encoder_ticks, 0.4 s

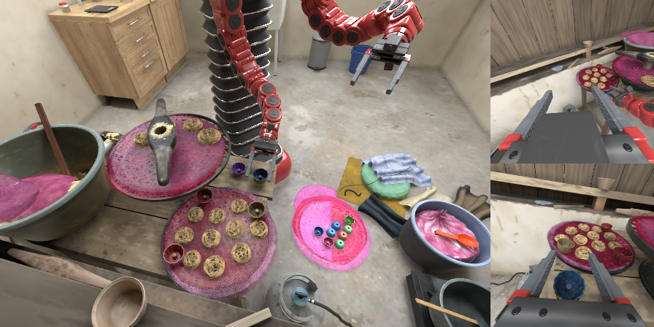R joints 0 1 -5 17 88 16 97, 574 -327 759, 65 -69 -32, -72 -69 4, 65. L joints 2 12 7 23 74 -29 -52, 664 -31 1045, 35 -85 -40, -93 -37 -4, 80. Torso joints 737. Camera 965 -597 1353, -58 33 -74, 52 85 -3
2050,2055,1994,2244,3053,2228,3146,65,2067,2179,2132,2307,2889,1715,1462,80,737

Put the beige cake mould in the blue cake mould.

2274,2047,1944,2300,3604,2188,2386,65,2066,2179,2132,2308,2889,1715,1463,80,737
